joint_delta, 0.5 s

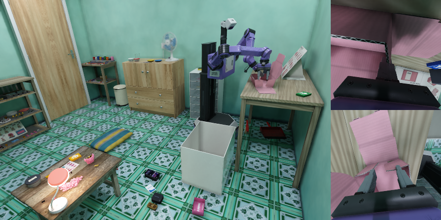R joints 135 43 52 101 -32 -95 -36, 502 -206 507, 4 1 -100, -94 -34 -4, 55. L joints 149 -3 54 115 -61 -72 143, 449 3 477, 62 22 -75, -34 94 -1, 2. Torso joints 548. Base. Camera 870 -1907 950, -60 69 -40, 77 64 -7

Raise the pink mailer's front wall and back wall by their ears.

R472481493475504502487501 L480502495485505504479499 T498 B500500500
